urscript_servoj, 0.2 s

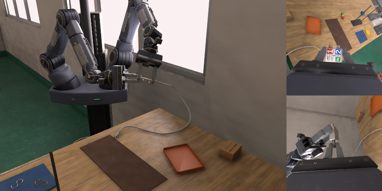R joints -57 59 -18 100 -32 -61 97, 422 311 230, 29 96 5, 23 -2 -97, 12. L joints 29 -3 7 113 21 28 -30, 470 346 247, 69 -15 -71, 13 -94 32, 54. Torso joints 432. Camera 1494 346 632, -91 -1 -41, -1 100 -2
servoj([-0.9938, 1.0342, -0.3180, 1.7379, -0.5602, -1.0711, 1.6957]) # right
rq_move(228) # right
servoj([0.5017, -0.0587, 0.1148, 1.9721, 0.3678, 0.4940, -0.5271]) # left
rq_move(130) # left
set_torso([0.432])

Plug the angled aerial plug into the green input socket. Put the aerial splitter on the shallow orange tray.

servoj([-0.9933, 1.0388, -0.3220, 1.7147, -0.5399, -1.0443, 1.6983]) # right
rq_move(255) # right
servoj([0.5035, -0.0670, 0.1147, 1.9754, 0.3594, 0.5326, -0.5225]) # left
rq_move(152) # left
